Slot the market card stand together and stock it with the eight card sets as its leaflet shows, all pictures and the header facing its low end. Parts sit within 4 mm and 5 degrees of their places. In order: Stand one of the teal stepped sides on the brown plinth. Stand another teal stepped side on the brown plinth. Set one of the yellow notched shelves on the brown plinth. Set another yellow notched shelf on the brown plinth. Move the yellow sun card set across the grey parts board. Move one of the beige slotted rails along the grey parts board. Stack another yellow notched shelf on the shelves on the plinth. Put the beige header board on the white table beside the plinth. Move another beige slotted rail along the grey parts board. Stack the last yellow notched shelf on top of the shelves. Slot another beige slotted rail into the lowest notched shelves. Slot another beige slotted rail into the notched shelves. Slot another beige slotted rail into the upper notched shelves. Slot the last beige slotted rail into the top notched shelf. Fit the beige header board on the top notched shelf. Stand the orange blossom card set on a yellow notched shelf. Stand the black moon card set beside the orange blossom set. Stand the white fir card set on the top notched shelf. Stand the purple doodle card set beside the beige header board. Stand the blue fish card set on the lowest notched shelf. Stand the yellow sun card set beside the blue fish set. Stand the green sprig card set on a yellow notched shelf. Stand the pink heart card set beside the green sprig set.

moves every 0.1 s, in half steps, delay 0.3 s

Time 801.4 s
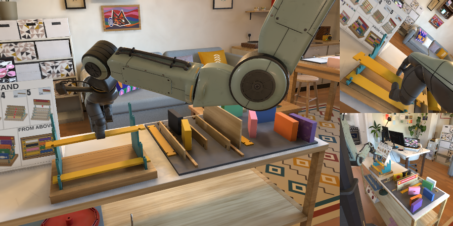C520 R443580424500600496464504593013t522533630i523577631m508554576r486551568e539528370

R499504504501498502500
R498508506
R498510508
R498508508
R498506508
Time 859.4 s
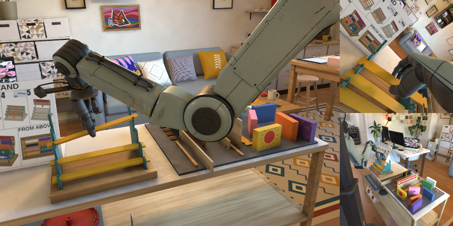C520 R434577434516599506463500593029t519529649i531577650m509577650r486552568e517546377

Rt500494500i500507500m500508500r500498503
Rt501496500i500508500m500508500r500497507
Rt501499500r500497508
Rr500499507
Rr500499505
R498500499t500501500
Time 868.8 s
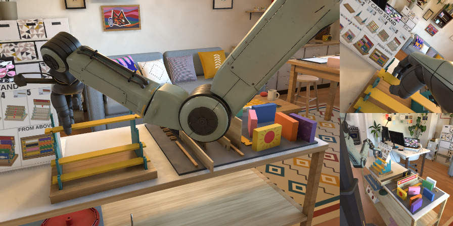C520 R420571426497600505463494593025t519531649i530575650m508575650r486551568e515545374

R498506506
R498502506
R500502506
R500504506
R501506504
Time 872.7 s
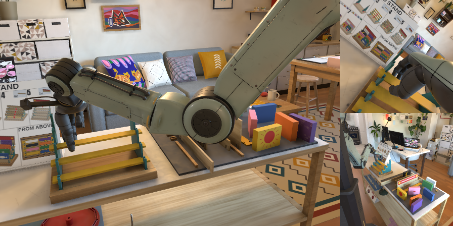C520 R419585428498600505463495593029t519528649i531577650m508577650r486552567e517546375

Rt500494500i500508500m500508500r500499504
Rt500495500i500508500m500509500r500497507
Rt500499500m500506500r500497509
Rt500502500r500498508
Rt500503500
R500496500r500500503
R500480500
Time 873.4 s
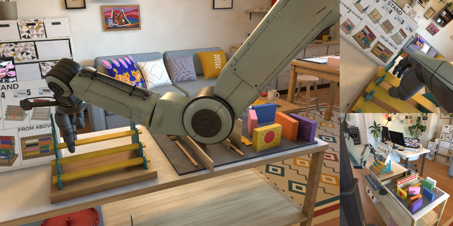C520 R419585428498600505463495593043t519524649i531585650m508586650r487548575e517546374

R500464500t500501500
R500456500
R500458500
R500474500
hold
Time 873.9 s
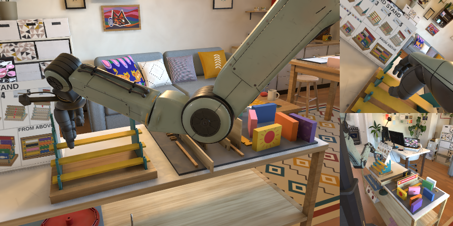C520 R419580428498600505463494593040t519526649i531586650m508586650r487548579e515545375

hold
hold
R502476501500496500500t500502500i500498500m500497500
R507448504502492501500t500505500i500495500m500494500
R523428513502486501500t500505500i500495500
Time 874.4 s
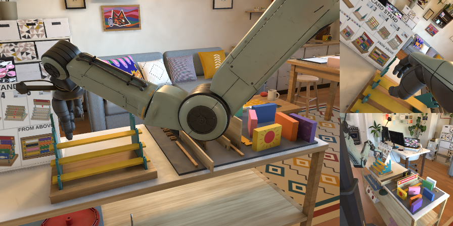C520 R419575428498600505463494593040t519526649i531586650m508586650r487548579e514544375

R541422522502480499500t500505500i500495500m500494500
R563434535502478499500t500504500i500495500m500495500
R578452546502476499500t500504500i500496500
R587472552502472499500t500502499i500498499m500498499
R593488554503470497500t500507498i499497499m500496498r500500498
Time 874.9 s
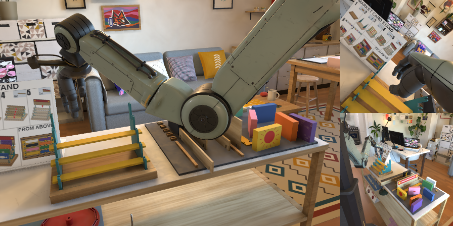C520 R428557433497600507449492586026t520533649i531579650m508578650r487548579e518546379

R595500555503468497500t500499500i500501500m500500499r500500501
R593508554503466497500t500502500i500499500m500499500r500501500
R591512551503466497500t500505499i500497499m500498499r500501498
R591512551505466497500t501509498i499495499m499496499r500500496
R593514554506466495500t500506498r500500496
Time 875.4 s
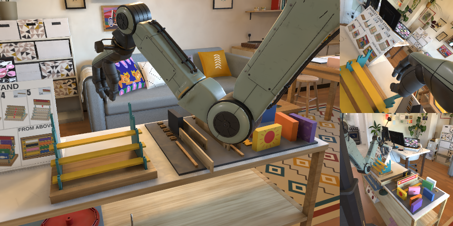C520 R453554448496599510426491566020t520536648i531576650m508575649r487548579e535553386

R593514554506464495500t499495502i501503502m500504502r500499503
R591514553504464495500i501504501
R591514553504464495500
R591514553506464495500i500501500m500501500
R591514553506466495500
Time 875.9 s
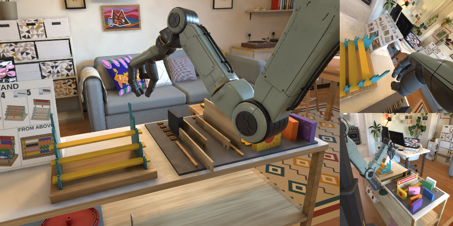C520 R479558463495599513407491537017t519539648i531575650m508575650r487548579e549555392

R593514554504466495500
R593514554504466495500
R591514553506468495500
R591516551506470493500
R591518551508472494500
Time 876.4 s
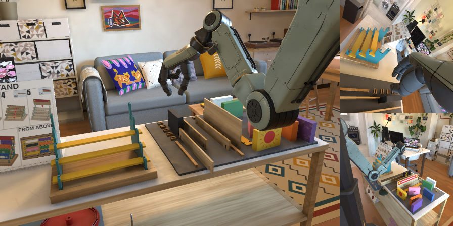C520 R505562478493598516400493502020t519537649i531576650m508576650r487548580e559552404

R589522551510474495500
R586526548510478495500
R580530546507482496500
R562536537504484495500
R543540525497488495500
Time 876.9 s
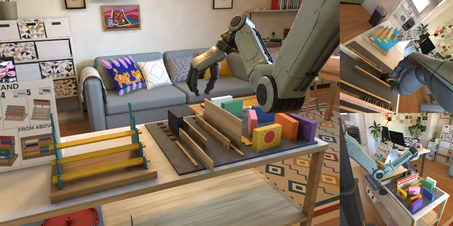C520 R530568493492597522403497476020t519537649i531576650m508576650r487548580e569547415

R521538512495494494500
R507534506497498497500
R500520500499500498500
R500506500
hold
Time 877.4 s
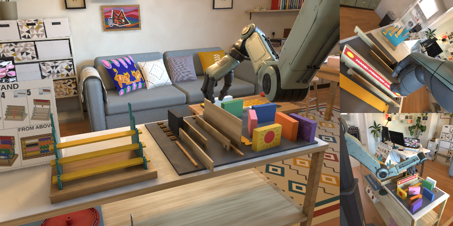C520 R540578500492598520406499466020t519537649i531576650m508576650r487548580e572543420

hold
R498520499
R499540498
R499540498
R500528500500500500500
R500514500
